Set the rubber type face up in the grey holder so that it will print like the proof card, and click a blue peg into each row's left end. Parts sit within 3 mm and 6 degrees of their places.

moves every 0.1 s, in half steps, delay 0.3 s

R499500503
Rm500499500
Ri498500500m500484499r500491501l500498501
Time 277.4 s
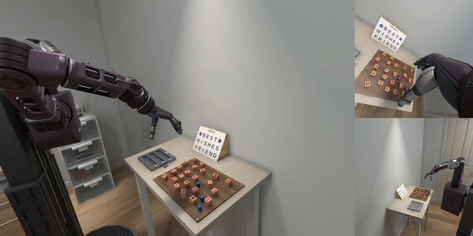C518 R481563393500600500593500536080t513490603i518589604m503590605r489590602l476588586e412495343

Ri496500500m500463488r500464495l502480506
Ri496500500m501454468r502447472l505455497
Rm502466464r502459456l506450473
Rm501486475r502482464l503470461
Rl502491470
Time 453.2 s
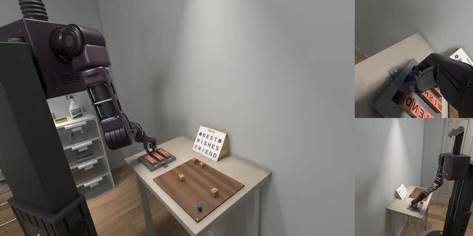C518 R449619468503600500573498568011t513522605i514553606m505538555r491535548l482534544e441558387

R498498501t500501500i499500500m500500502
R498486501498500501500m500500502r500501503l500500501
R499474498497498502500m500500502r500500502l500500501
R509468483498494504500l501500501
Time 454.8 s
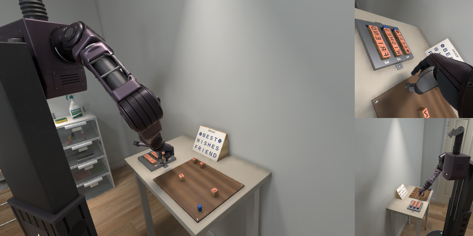C518 R475611419501600499538500593013t513521604i513557605m505537562r491534555l482533550e475524347

R558500388500470500500
R558502388498472501500
R559506390498472501500
R560512387500472500500
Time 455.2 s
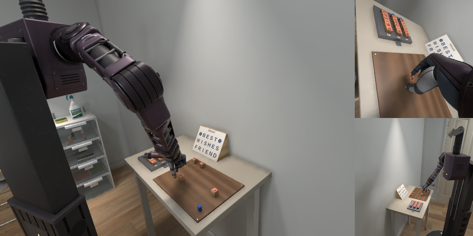C518 R489611393501600500514500599013t513521604i513557605m505537562r491534555l482533550e474512338

R555516395500472500500
R543516418500478500500
R527512447498486501500
R514506476498492501500
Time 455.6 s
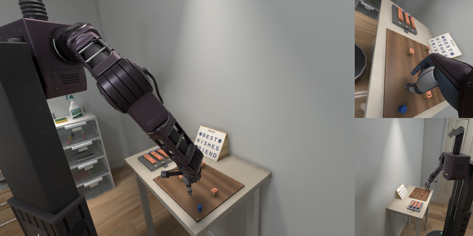C518 R501614369501600500494500600013t513521604i513557605m505537562r491534555l482533550e471513336

hold
hold
hold
hold
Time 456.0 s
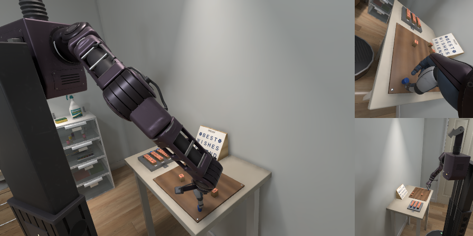C518 R504615364500600500489500599013t513521604i513557605m505537562r491534555l482533550e471517339

hold
hold
R498498504
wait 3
R499508503
R499518503t500505500i500495500
R498522504
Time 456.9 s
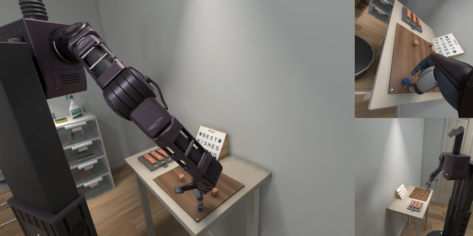C518 R504615365500600500489500599013t513521604i513557605m505537562r491534555l482533550e471517339

R499518503t500505500i500495500
R499512503t500504500i501495500
Rt500504500i501495500
Rt500501500i500499500
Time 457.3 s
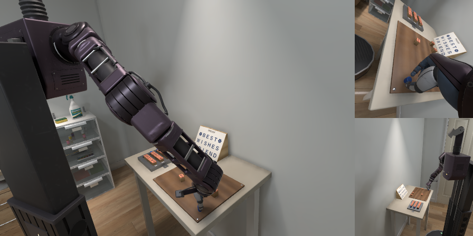C518 R504619365500600500489500599006t513526605i513553605m505537562r491534555l482533550e471521341

Rt500505498i500495498m500500499
Rt501508497i501492497m500500497r500500497l500500498
R499500503
Rt500508498m500500497l500500498
R498498504m500500497r500500498l500500498
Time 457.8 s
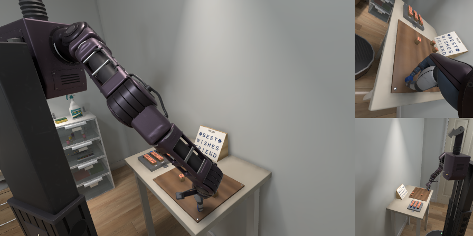C518 R504620365500600500489500599003t513527604i513550605m505537561r491534554l482533549e471522342

R498486504r500500498
R496472505
R486458520t501508498m500500497r500501498l501501498
R473452541
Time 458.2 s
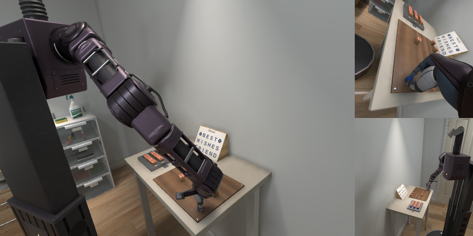C518 R504619365500600500490500599003t513527604i513550605m505537557r492534551l482533546e471521341

R452464573
R437480599
R427492611r500501499l500500499
R428496612500502500500
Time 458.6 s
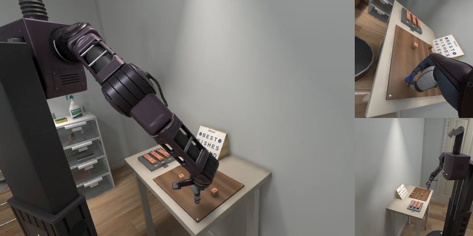C518 R500611370500600499489501599003t513528604i513550605m506537555r492534550l482534545e473510336

R428498612500508500500
R427498611503516501500
R429498610503528501500
R428498608500538500500
